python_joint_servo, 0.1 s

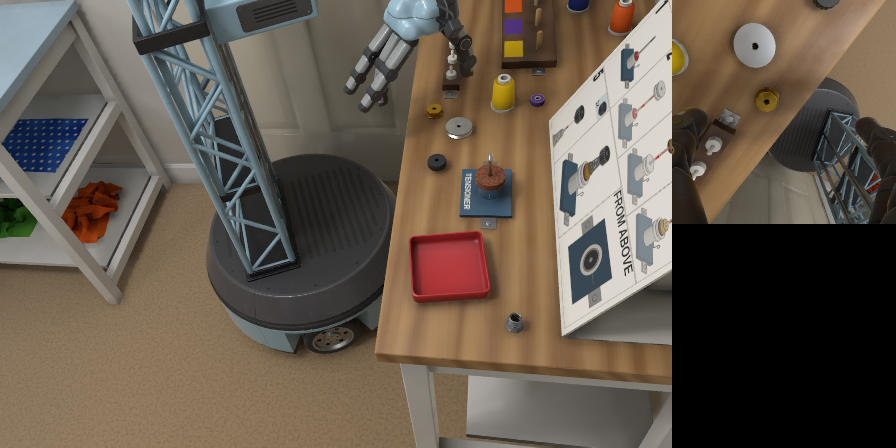R joints 45 18 -6 138 -10 23 129, 307 -345 82, -7 -8 -99, -98 -17 8, 141, tips 0 -84 176, 30 124 157, 0 80 178, -30 125 156. Torso joints 523. Camera 74 -1185 767, 1 65 -76, 96 -22 -17
arm.servo_j([0.782, 0.321, -0.111, 2.416, -0.180, 0.397, 2.248])
arm.gripper.move(0.141)
arm.move_thumb(0.000, -0.084, 0.176)
arm.move_index(0.030, 0.124, 0.157)
arm.move_middle(0.000, 0.080, 0.178)
arm.move_ring(-0.030, 0.125, 0.156)
torso.move(0.523)

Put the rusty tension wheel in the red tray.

arm.servo_j([0.765, 0.300, -0.190, 2.482, -0.274, 0.199, 2.238])
arm.gripper.move(0.124)
arm.move_thumb(0.000, -0.075, 0.176)
arm.move_middle(0.000, 0.070, 0.178)
arm.move_ring(-0.030, 0.126, 0.156)
